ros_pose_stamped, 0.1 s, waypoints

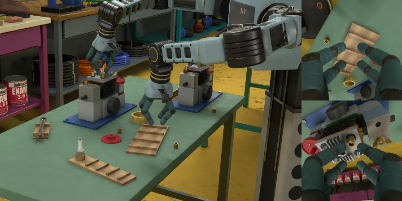R 548 -249 192, 14 -26 -96, 88 47 0, 18, tips 18 -17 131, 19 17 131, -19 17 131, -19 -17 131. L 417 108 121, 1 -18 -98, 100 -1 1, 18, tips 19 17 130, 19 -17 130, -19 -18 131, -19 18 130. Base. Camera 764 1457 648, -22 -92 -32, -97 22 3
right_pose: {position: {x: 0.5481, y: -0.2486, z: 0.1922}, orientation: {x: 0.509, y: 0.848, z: -0.075, w: 0.128}}
right_gripper: {position: 0.0177}
right_thumb: {thumb_x: 0.0182, thumb_y: -0.0169, thumb_z: 0.1311}
right_index: {index_x: 0.0186, index_y: 0.0170, index_z: 0.1308}
right_middle: {middle_x: -0.0186, middle_y: 0.0168, middle_z: 0.1311}
right_ring: {ring_x: -0.0186, ring_y: -0.0168, ring_z: 0.1312}
left_pose: {position: {x: 0.4175, y: 0.1076, z: 0.1208}, orientation: {x: 0.709, y: 0.699, z: -0.058, w: 0.067}}
left_gripper: {position: 0.0183}
left_thumb: {thumb_x: 0.0186, thumb_y: 0.0170, thumb_z: 0.1303}
left_index: {index_x: 0.0186, index_y: -0.0175, index_z: 0.1303}
left_middle: {middle_x: -0.0186, middle_y: -0.0183, middle_z: 0.1305}
left_ring: {ring_x: -0.0186, ring_y: 0.0183, ring_z: 0.1305}
base: {forward: 0.0000, left: 0.0000, turn_left: 0.000}

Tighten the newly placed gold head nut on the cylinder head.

right_pose: {position: {x: 0.5557, y: -0.2338, z: 0.1902}, orientation: {x: 0.014, y: 0.989, z: -0.001, w: 0.148}}
right_gripper: {position: 0.0187}
right_index: {index_x: 0.0186, index_y: 0.0171, index_z: 0.1307}
right_middle: {middle_x: -0.0186, middle_y: 0.0163, middle_z: 0.1309}
right_ring: {ring_x: -0.0186, ring_y: -0.0163, ring_z: 0.1310}
left_pose: {position: {x: 0.3663, y: 0.0777, z: 0.0863}, orientation: {x: 0.696, y: 0.707, z: -0.087, w: 0.094}}
left_gripper: {position: 0.0226}
left_thumb: {thumb_x: 0.0186, thumb_y: 0.0189, thumb_z: 0.1314}
left_index: {index_x: 0.0186, index_y: -0.0198, index_z: 0.1313}
left_middle: {middle_x: -0.0186, middle_y: -0.0195, middle_z: 0.1315}
left_ring: {ring_x: -0.0186, ring_y: 0.0199, ring_z: 0.1315}
base: {forward: 0.0003, left: 0.0004, turn_left: 0.000}
